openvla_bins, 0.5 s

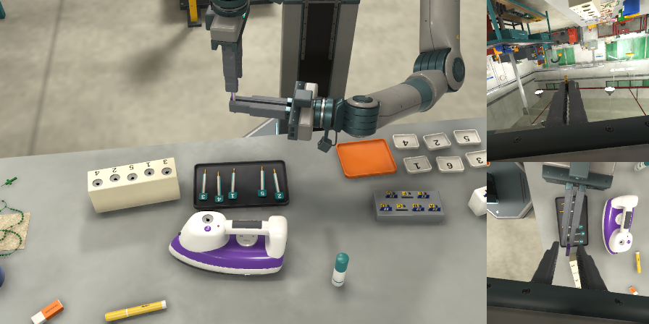R -19 -167 1118, 2 65 76, -19 75 -64, 34. L -16 -122 1170, -98 -11 14, -18 75 -64, 5. Camera 1916, -2 -65 -76

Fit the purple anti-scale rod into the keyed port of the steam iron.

127 128 128 128 128 128 0 128 128 128 128 128 128 1
